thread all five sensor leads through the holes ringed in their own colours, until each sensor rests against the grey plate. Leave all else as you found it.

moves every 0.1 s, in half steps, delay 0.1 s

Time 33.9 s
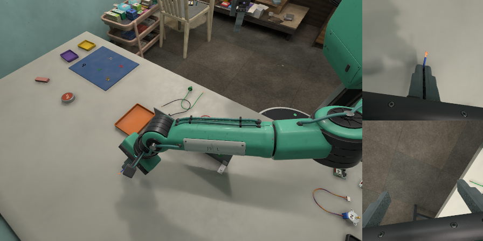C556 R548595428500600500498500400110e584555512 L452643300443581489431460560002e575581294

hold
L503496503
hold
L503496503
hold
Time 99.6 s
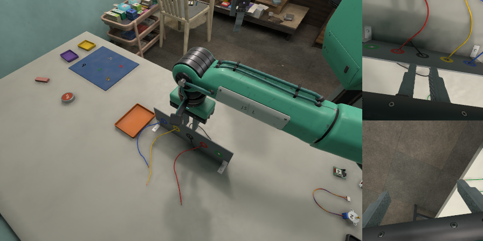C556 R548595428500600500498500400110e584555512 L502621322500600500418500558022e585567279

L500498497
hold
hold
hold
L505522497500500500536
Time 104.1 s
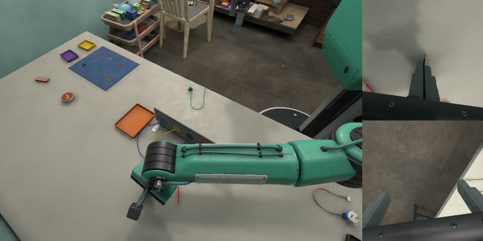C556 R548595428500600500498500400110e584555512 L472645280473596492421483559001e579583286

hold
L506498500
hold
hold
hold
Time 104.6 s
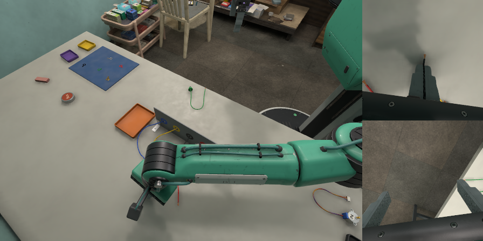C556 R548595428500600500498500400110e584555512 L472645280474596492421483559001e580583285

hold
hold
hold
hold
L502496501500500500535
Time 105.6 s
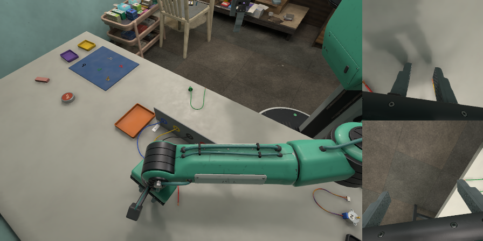C556 R548595428500600500498500400110e584555512 L472645280474596492421483559036e580583285

L513450519503490500500
L521444537508472497500
L529450552514454493500
L532458564518440492500
L533462569519432490500e494476513
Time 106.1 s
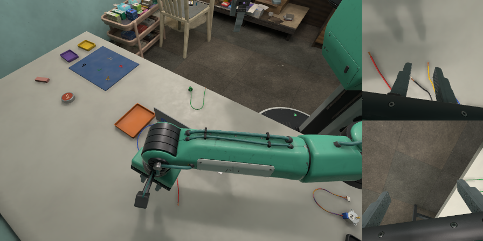C556 R548595428500600500498500400110e584555512 L476634289478597493408482535036e581576283

L533464569518430489500e489478519
L535462570516428488500e490480521
L535464570515428489500e489482519
L533462569513428488500
L535464567510426488500
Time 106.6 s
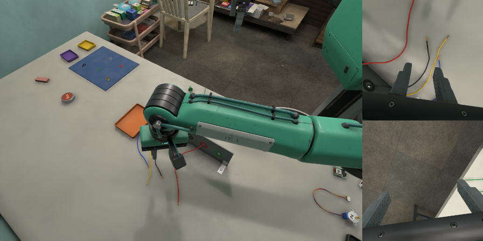C556 R548595428500600500498500400110e584555512 L485625306490599497405490469036e580570285

L535468570508426488500
L535476573506426490500e489486522
L536484574505424494500e493486515
L538492572503424497500e494492510
L538494572501424498500e494496510
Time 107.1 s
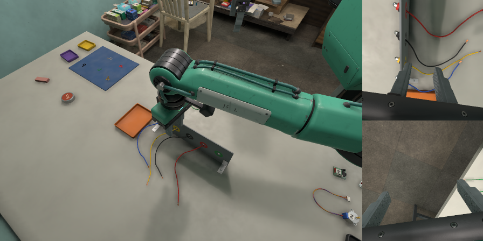C556 R548595428500600500498500400110e584555512 L494619327499600499452499412036e580566288

L538498572501424498500e495494512
L536502574501426498500e491496516
L533512569501430498500e491500516
L532520564503434500500
L531526559503436500500
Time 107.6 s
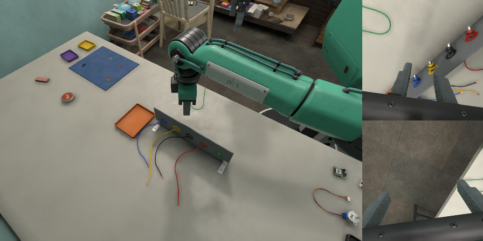C556 R548595428500600500498500400110e584555512 L502620344500600499510499401036e578565290

L531528559500438500500
L530528557500440500500
L528528559501442498500e487506524
L530528557501440498500e488500526
L530528557502440501500
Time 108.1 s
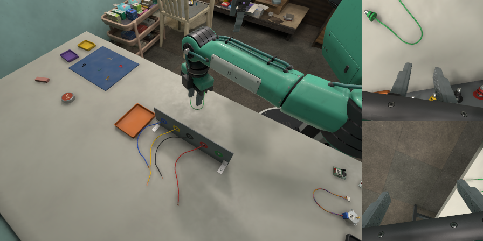C556 R548595428500600500498500400110e584555512 L511629361500600499566499425036e576566295

L530528557502440501500
L530528557500442500500
L530528557501440498500
L528528556501442498500
L525524548500450500500e488504529
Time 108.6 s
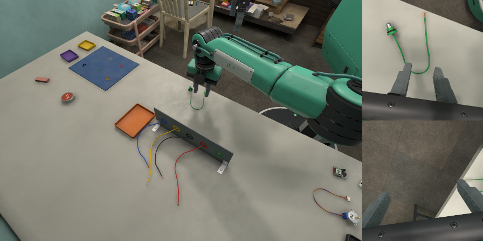C556 R548595428500600500498500400110e584556512 L517636375500600500594500466036e572569302

L521518537500460500500e489498528
L511508520502478501500e494500516
Le496506507
hold
hold
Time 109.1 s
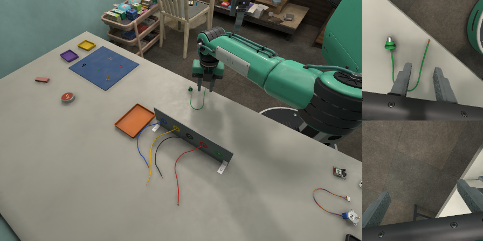C556 R548594428500600500498500400110e584555512 L520640381500600500599500489036e571568305

L501512487500500500475
L500524476
L499532470
L500532473
L500528484
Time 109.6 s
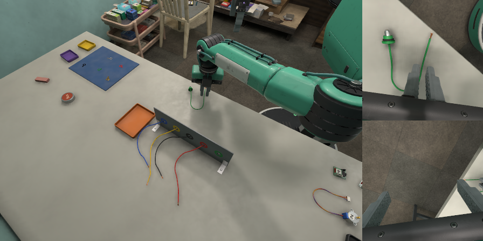C556 R548595428500600500498500400110e584555512 L520645376500600500599500489011e572572301

L501518496
hold
L503502500
hold
hold
L501500498500500500489
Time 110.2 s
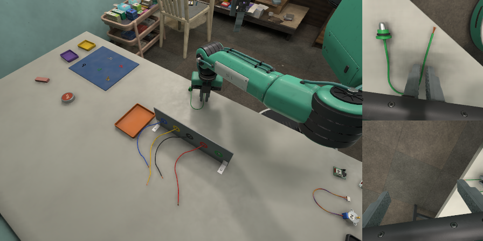C556 R548595428500600500498500400110e584555512 L520649375500600500599500489011e572573301

hold
hold
hold
L501488498500502500500
L503468497500506500500
L505450491500524500500
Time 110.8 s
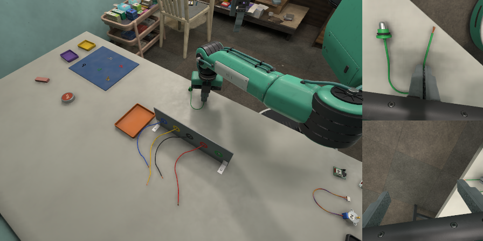C556 R547595428500600500498500400110e584555512 L520645375500600500599500485002e572572300

L511444481500550500500e511476481
L515446471500570500500e515476473
L517446465500582500500e519482466
L516446463500586500500e519488466
L516446463499588502500e519486469
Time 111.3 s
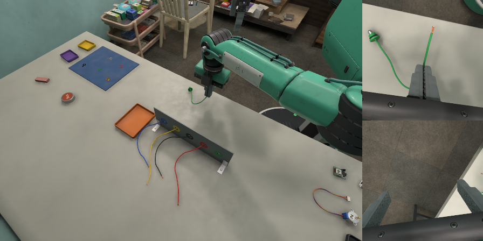C556 R548595428500600500498500400110e584555512 L523631366500600500566500425002e577566292

L517446462499590502500e519482472
L520450462498592499500
L518456458498592499500
L521468455497592500500
L522474450499592502500e526498464
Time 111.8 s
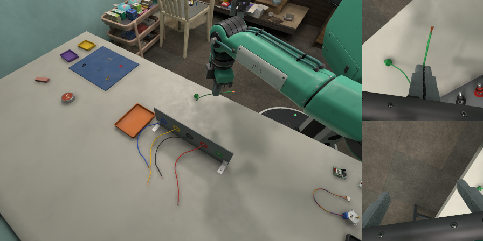C556 R548595428500600500498500400110e584555512 L528620355500600500488500401002e584564282

L523478449500590500500e528502461
L523478446500592500500e528506461
L523480449499592502500e529506464
L523482449499592502500e530504465
L523480449497592500500e530504468
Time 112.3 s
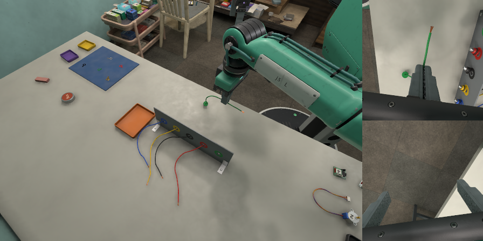C556 R548595428500600500498500400110e584555512 L534615341500600500418500443002e593564271

L523480446497590500500e532508467
L526482443497590500500e536508465
L528484434500584500500e543510460
L533486423500578500500e553514454
L539490409500570500500e564514450
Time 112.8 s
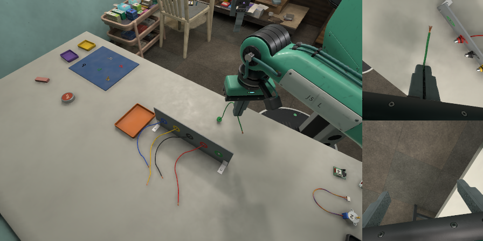C556 R548594428500600500498500400110e584555512 L540611325500600500401500510002e605567259

L543492402499564502500e573514449
L542494406497554500500
L537496421498546499500
L527504454498534499500
L514518502500520500500
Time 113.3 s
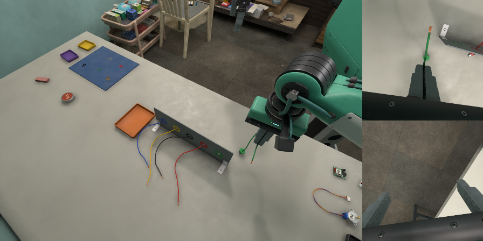C556 R548594427500600500498500400110e584556512 L549611304500600500416500554002e622571248

L502536549500510500500
L492554583
L479568588
L467580569e436514537
L461578545e448514532
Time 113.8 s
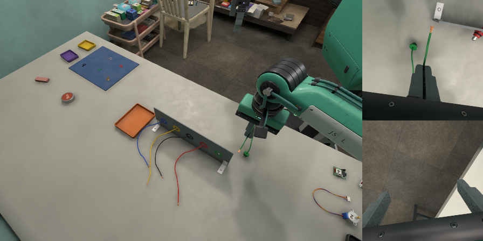C556 R547595428500600500498500400110e584555512 L545626321501600500418501558002e610574255

L464566532
L475542520
L489516509
hold
hold
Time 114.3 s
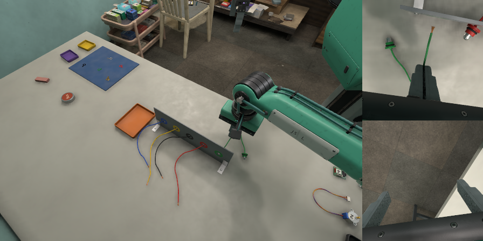C556 R548595428500600500498500400110e584555512 L540637325500600500418500558002e604576258

hold
hold
hold
hold
hold
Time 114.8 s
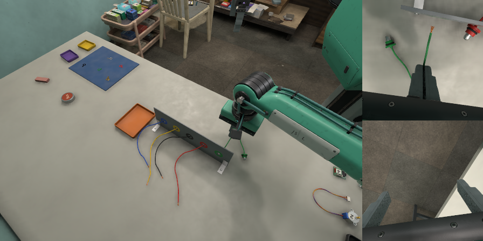C556 R548595428500600500498500400110e584556512 L540637325500600500418500558002e604576258

hold
L494498498
L488500495
L488500492
L489498491
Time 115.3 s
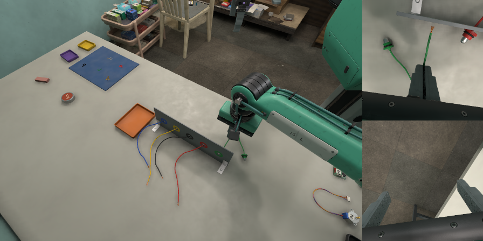C556 R548595428500600500498500400110e584555512 L537637324500600500418500558002e604576259

L492498488499500502500
L492498488
L495498490
hold
hold
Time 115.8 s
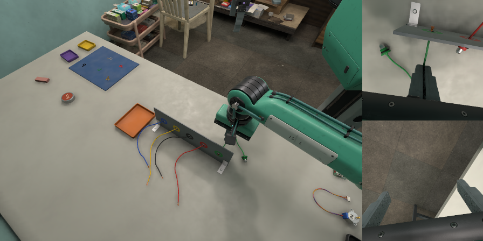C556 R548595427500600500498500400110e584555512 L535637321500600500418500558002e604577259

hold
hold
hold
L502496504
hold
hold
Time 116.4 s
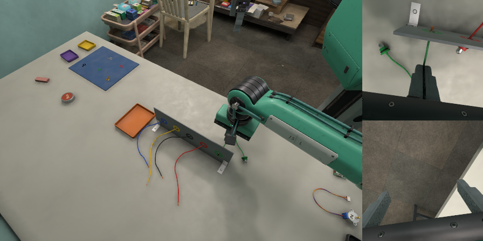C556 R548595428500600500498500400110e584555512 L535637322500600500418500558002e604577259

hold
hold
L489492482
L476484466
L478476465
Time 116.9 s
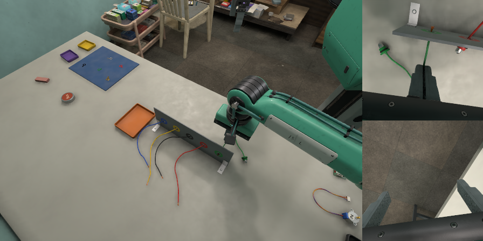C556 R548595428500600500498500400110e584555512 L533635318500600500418500558002e604576258

L484476476
L490486484
L495502490
L494516489
L492522488
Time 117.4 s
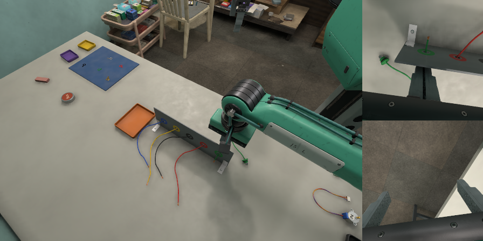C556 R548595428500600500498500400110e584555512 L529634313500600500418500558002e605576258

L495514490
hold
hold
hold
hold
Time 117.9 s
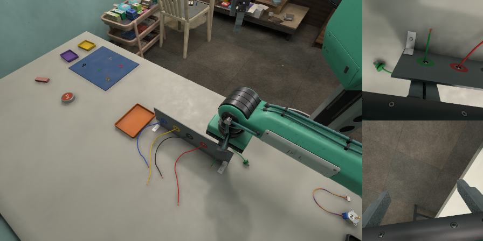C556 R548595428500600500498500400110e584555512 L529636312500600500418500558002e605577258

L503498503500500500520
hold
L502498501
hold
L503486503e497490503
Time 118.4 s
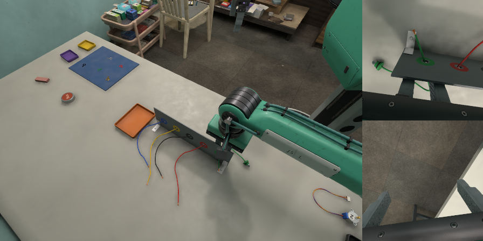C556 R548595428500600500498500400110e584555512 L529636312500600500418500558022e605577258

L503468505
L505446507
L505430507
L501434498
L492454485
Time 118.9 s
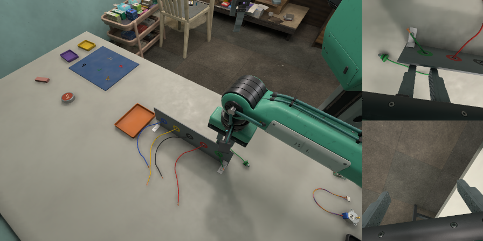C556 R548595428500600500498500400110e584556512 L529625313499600500418500558022e605572258

L483476474
L476490466
L481498473
L492500488
hold
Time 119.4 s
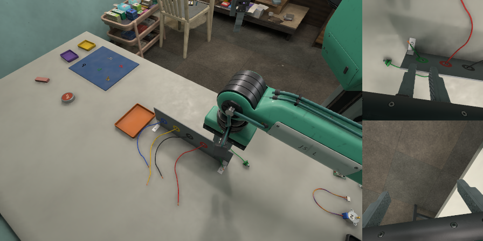C556 R548595427500600500498500400110e584556512 L524621306500600500418500558022e605572259

hold
Re497494500 L506520500500500500524e498500499
L508544497e500508497
L510560495e505518494
L508564497e503522497
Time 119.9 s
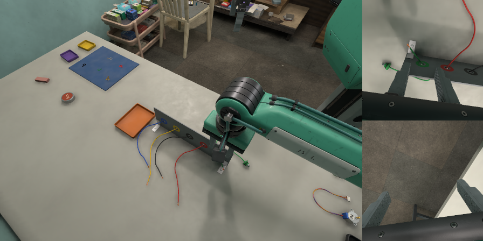C556 R548594427500600500498500400110e584555512 L525627305500600500418500558046e606574258

L506556500e497524500
L503544503e495516503
L503526503e495510503
L503508503
hold
